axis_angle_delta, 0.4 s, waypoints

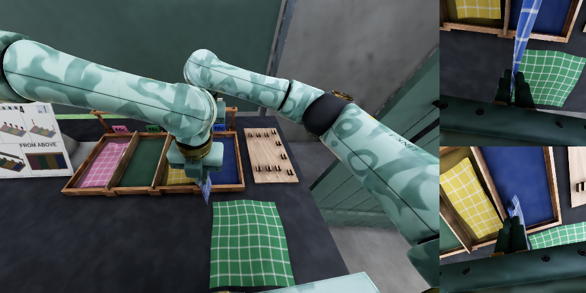R 541 -25 972, 1 -2 -100, -21 -98 1, 2. L 378 9 972, 0 0 -100, -23 -97 0, 8. Base. Head -8 47. Camera 169 -11 1315, 68 -9 -73, -14 -99 0

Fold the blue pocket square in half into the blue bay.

right position: -0.1 0.0 0.0; rotation: -0.59 -0.78 -0.19 0.1; gripper: 0.1
left position: -0.1 0.0 0.0; rotation: 0.49 0.87 -0.01 0.1; gripper: 0.7
base: 0.5 -0.7 -0.1
head: -0.1 0.0
